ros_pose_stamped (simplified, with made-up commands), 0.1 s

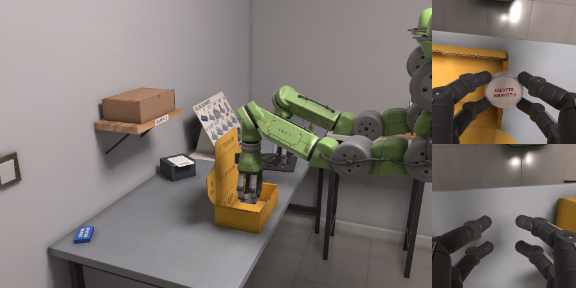R 531 -231 976, 0 1 -100, 4 100 1, 28, tips 19 -22 146, 18 22 146, -18 22 147, -18 -22 147. L 542 120 989, 0 1 -100, -7 100 1, 30, tips 19 24 146, 18 -23 146, -18 -24 146, -18 24 146. Base. Camera 193 1173 1525, 38 -87 -31, -92 -40 -2
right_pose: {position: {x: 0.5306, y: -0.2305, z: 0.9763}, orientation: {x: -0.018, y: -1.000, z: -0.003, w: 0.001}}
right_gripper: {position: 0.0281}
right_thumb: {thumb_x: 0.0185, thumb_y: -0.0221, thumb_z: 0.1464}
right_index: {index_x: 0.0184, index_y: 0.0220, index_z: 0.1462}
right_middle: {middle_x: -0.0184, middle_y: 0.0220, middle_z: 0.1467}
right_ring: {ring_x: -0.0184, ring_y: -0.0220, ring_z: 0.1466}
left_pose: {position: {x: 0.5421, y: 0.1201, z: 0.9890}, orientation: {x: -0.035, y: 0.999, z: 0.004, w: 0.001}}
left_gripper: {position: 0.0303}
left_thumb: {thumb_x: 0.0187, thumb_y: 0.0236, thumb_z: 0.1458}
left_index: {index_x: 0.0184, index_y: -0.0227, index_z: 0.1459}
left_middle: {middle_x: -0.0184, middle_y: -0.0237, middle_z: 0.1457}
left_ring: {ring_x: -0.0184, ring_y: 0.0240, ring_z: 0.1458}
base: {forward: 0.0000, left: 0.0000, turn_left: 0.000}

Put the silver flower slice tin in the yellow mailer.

right_pose: {position: {x: 0.5307, y: -0.2303, z: 0.9764}, orientation: {x: -0.017, y: -1.000, z: -0.003, w: 0.001}}
right_gripper: {position: 0.0286}
right_thumb: {thumb_x: 0.0185, thumb_y: -0.0223, thumb_z: 0.1465}
right_index: {index_x: 0.0184, index_y: 0.0220, index_z: 0.1467}
right_middle: {middle_x: -0.0184, middle_y: 0.0223, middle_z: 0.1462}
right_ring: {ring_x: -0.0184, ring_y: -0.0216, ring_z: 0.1463}
left_pose: {position: {x: 0.5483, y: 0.0692, z: 0.9761}, orientation: {x: -0.009, y: 1.000, z: 0.002, w: 0.000}}
left_gripper: {position: 0.0155}
left_thumb: {thumb_x: 0.0187, thumb_y: 0.0199, thumb_z: 0.1449}
left_index: {index_x: 0.0184, index_y: -0.0165, index_z: 0.1444}
left_middle: {middle_x: -0.0184, middle_y: -0.0176, middle_z: 0.1443}
left_ring: {ring_x: -0.0184, ring_y: 0.0159, ring_z: 0.1433}
